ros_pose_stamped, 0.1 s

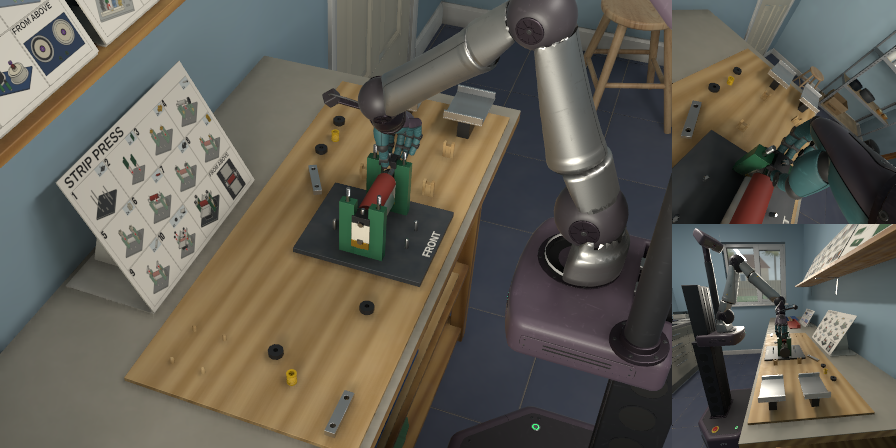R 462 -165 154, 1 -1 -100, 2 -100 1, 23, tips 15 28 124, 21 67 125, 4 66 125, -13 61 121, -27 63 109. Base. Camera 15 1202 1237, 28 -70 -66, -93 -38 0
pose: {position: {x: 0.4617, y: -0.1647, z: 0.1539}, orientation: {x: 1.000, y: 0.009, z: 0.003, w: 0.004}}
gripper: {position: 0.0232}
thumb: {thumb_x: 0.0153, thumb_y: 0.0284, thumb_z: 0.1243}
index: {index_x: 0.0205, index_y: 0.0667, index_z: 0.1252}
middle: {middle_x: 0.0039, middle_y: 0.0664, middle_z: 0.1252}
ring: {ring_x: -0.0126, ring_y: 0.0607, ring_z: 0.1214}
little: {little_x: -0.0271, little_y: 0.0633, little_z: 0.1093}
base: {forward: 0.0000, left: 0.0000, turn_left: 0.000}

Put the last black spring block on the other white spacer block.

pose: {position: {x: 0.4618, y: -0.1649, z: 0.1413}, orientation: {x: 1.000, y: 0.013, z: 0.004, w: 0.008}}
gripper: {position: 0.0076}
thumb: {thumb_x: 0.0153, thumb_y: 0.0347, thumb_z: 0.1227}
index: {index_x: 0.0205, index_y: 0.0636, index_z: 0.1244}
middle: {middle_x: 0.0040, middle_y: 0.0633, middle_z: 0.1241}
ring: {ring_x: -0.0126, ring_y: 0.0606, ring_z: 0.1214}
little: {little_x: -0.0271, little_y: 0.0632, little_z: 0.1094}
